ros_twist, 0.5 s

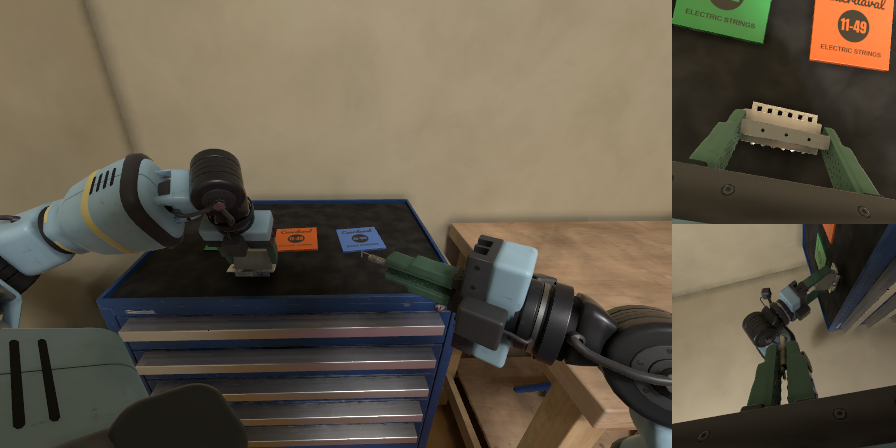R 425 195 175, -11 99 -5, 1 -5 -100, 7. L 410 508 51, 32 30 -90, 69 -73 0, 74. Camera 183 63 372, 64 61 -46, 69 -72 0

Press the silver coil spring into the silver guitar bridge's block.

right_twist: {linear: {x: 0.000, y: 0.000, z: 0.000}, angular: {x: 0.00, y: 0.00, z: 0.00}}
right_gripper: {position: 0.000}
left_twist: {linear: {x: 0.000, y: -0.001, z: 0.062}, angular: {x: 0.00, y: 0.00, z: 0.00}}
left_gripper: {position: 0.064}
